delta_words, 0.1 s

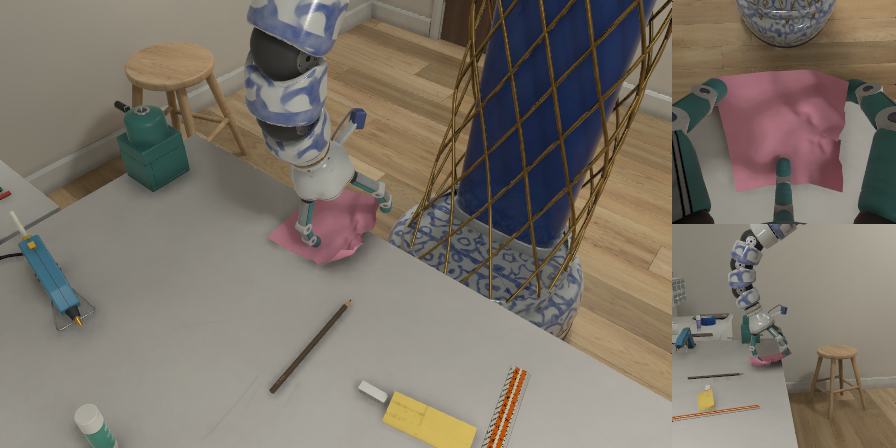R 12 575 639, 28 90 33, 35 22 -91, 118, tips 0 -67 147, 58 34 147, -59 33 146. Camera 618, 0 69 72, 100 -1 0

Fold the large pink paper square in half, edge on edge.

R left 1 down 3 near 1 tipaway 1 tipright 1 open 24t500491500i508505500m475515492
